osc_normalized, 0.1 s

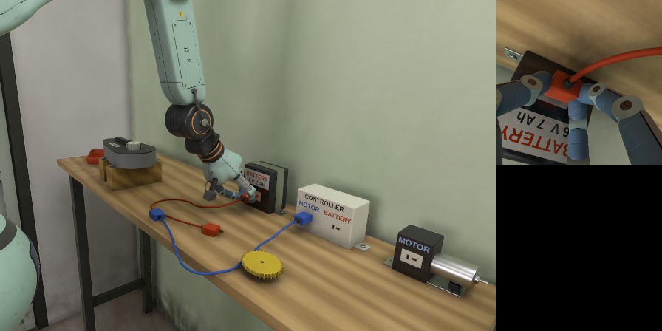R 528 -63 44, 64 -4 -77, 11 99 5, 14, tips 0 -35 146, 5 1 147, -5 1 147. Base. Camera -72 -582 335, 74 62 -26, 65 -76 5

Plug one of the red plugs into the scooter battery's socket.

[0.013, 0.000, 0.001, 0.000, 0.000, 0.000, 0.56, 0.000, 0.000, 0.000, 0.000, 0.000, 0.000, 0.000, 0.000, 0.000, 0.000, 0.000, 0.000]
